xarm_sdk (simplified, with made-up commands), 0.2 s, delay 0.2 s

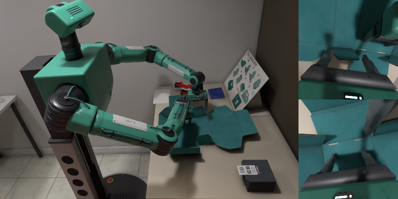R 488 254 18, -1 42 -91, 100 3 0, 79. L 588 307 73, 1 -7 -100, -100 -2 -1, 90. Base. Camera 497 -858 940, -15 82 -55, 99 9 -12
right.set_servo_cartesian([487.9, 253.5, 17.9, -179.9, -25.1, 91.5])
right.set_gripper_position(612)
left.set_servo_cartesian([588.1, 307.4, 73.0, -179.5, -4.0, -88.9])
left.set_gripper_position(694)
base.move(0.0, 0.0, 0.0)

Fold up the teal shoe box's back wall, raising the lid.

right.set_servo_cartesian([487.6, 253.4, 9.0, -179.2, -24.9, 91.2])
right.set_gripper_position(615)
left.set_servo_cartesian([564.7, 306.9, 91.8, -181.6, -4.4, -88.7])
left.set_gripper_position(566)
base.move(-0.1, 0.0, 0.0)
